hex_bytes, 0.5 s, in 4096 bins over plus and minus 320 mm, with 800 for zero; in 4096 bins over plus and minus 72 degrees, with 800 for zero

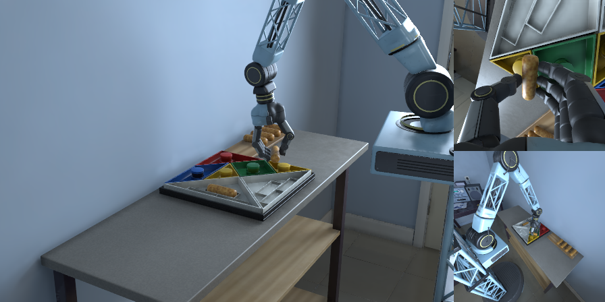R 165 708 1903, 19 98 0, -98 19 7, 27, tips 0 -26 176, 30 24 178, 0 24 178, -30 24 178. Camera 805, 0 35 94, 100 0 0

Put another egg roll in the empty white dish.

A62711863836891A92EBE800800800800800800800800800800800800
